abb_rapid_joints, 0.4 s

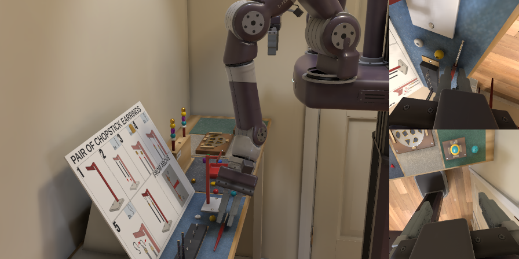R joints 40 -10 24 130 -1 36 -39, 238 -337 1127, 0 -1 -100, 0 -100 1, 94. L joints 25 32 82 76 -147 40 37, 290 383 825, 21 49 -85, -97 0 -24, 15. Torso joints 825. Base. Camera 117 1372 1389, 23 -92 -31, -97 -23 -2
T_ROB_R: MoveAbsJ [39.5,-10.2,24.3,130.1,-0.6,35.8,-39.1], vmax, fine, tool0;
T_ROB_R: g_MoveTo 94.0;
T_ROB_L: MoveAbsJ [25.1,31.9,82.2,76.1,-147.2,40.3,37.4], vmax, fine, tool0;
T_ROB_L: g_MoveTo 14.9;
Set_torso [825.1];
Set_base [0.0,0.0,0.0];

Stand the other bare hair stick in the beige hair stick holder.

T_ROB_R: MoveAbsJ [39.4,-10.2,24.3,130.1,-0.7,35.8,-38.9], vmax, fine, tool0;
T_ROB_L: MoveAbsJ [25.0,33.2,82.0,74.8,-147.2,40.1,37.5], vmax, fine, tool0;
T_ROB_L: g_MoveTo 14.4;
Set_base [-0.1,0.0,0.0];
